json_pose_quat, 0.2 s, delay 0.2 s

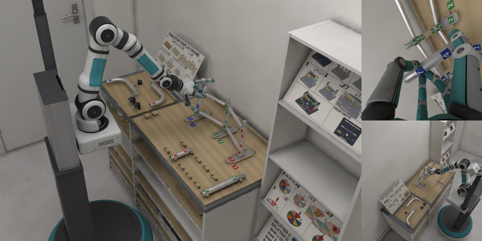R 634 15 277, 83 0 -56, -9 98 -15, 17, tips 0 -20 146, 89 -29 145, 7 13 145, -7 13 145, -89 -29 145. Base. Camera -228 -1590 1488, 34 72 -60, 91 -42 1
{"arm": {"position": [0.634, 0.015, 0.277], "rotation": [0.468, -0.076, 0.880, -0.042], "gripper": 0.017, "thumb": [0.000, -0.020, 0.146], "index": [0.089, -0.029, 0.145], "middle": [0.007, 0.013, 0.145], "ring": [-0.007, 0.013, 0.145], "little": [-0.089, -0.029, 0.145]}, "base": [0.000, 0.000, 0.000]}

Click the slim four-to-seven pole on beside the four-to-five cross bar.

{"arm": {"position": [0.671, 0.117, 0.334], "rotation": [0.606, -0.071, 0.792, 0.026], "gripper": 0.002, "thumb": [0.000, 0.013, 0.122], "middle": [0.002, -0.012, 0.130], "ring": [-0.002, -0.014, 0.128], "little": [-0.090, -0.029, 0.144]}}
